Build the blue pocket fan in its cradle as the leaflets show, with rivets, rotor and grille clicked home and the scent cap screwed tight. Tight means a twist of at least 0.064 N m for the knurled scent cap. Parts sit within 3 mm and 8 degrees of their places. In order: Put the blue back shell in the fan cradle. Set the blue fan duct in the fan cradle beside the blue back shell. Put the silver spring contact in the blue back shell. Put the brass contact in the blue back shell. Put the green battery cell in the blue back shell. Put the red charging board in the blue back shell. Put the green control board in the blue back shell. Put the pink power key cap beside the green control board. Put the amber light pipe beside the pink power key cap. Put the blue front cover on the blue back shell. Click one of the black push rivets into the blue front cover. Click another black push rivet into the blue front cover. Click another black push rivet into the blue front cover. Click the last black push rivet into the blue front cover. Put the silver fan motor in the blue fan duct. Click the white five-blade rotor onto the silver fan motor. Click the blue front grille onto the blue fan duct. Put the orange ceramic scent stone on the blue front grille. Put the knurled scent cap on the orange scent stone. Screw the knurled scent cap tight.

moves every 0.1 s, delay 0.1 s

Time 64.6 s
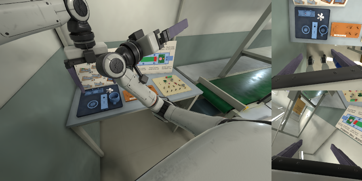C543 R528516351567480572442547567128e533585311 L457567330500600500587500549128e424511263 E471542

R503502504510499481500e556500508
R512501501510502480500e558499503
R517499499510505480500e558497498
R520497496510507479500e558494494
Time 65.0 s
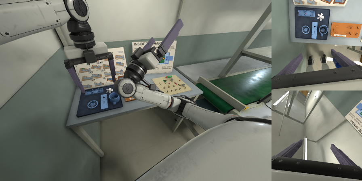C543 R528517353554450567456552574128e557586315 L457567330500600500587500549128e424511263 E471542

R519495492511508477500e558490491
R515494489511508476500e556486488
R509493487511507475500e553481486
R503495486511505474500e551475485
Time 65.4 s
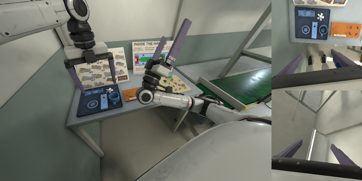C543 R535515350538423552483549585128e583581311 L457567330500600500587500549128e424511263 E471542

R498498485510504473500e548470484
R492500484510503472500e544466483
R487504483509501471500e539462483
R482509483509499469500e535458482
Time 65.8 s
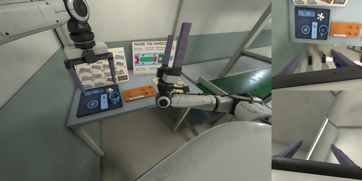C543 R535514343505407536507536593128e605568304 L457567330500600500587500549128e424511263 E471542

R475514479511497465500e530454481
R464518468518497461500e522454484
R456521458528500462500
R458522455538505468500
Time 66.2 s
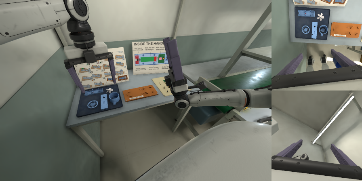C543 R523520332454413517518510598128e618548296 L457567330500600500587500549128e424511263 E471542

R465523458545509476500
R471526464549511483500
R475530473552512488500
R478533483554513492500
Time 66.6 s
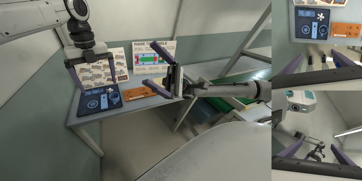C543 R507531314423440477521442579128e619542295 L457567330500600500587500549128e424511263 E471542

R480534494555514494500
R483535505556514496500
R485534516556513497500
R487530526556512498500
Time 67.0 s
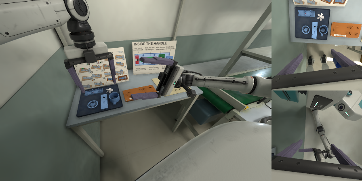C543 R498546311412478459523403503128e618544297 L457567330500600500587500549128e424511263 E471542

R490524535556511499500
R492516540556508501500
R493508540557505501500
R493499535557501502500
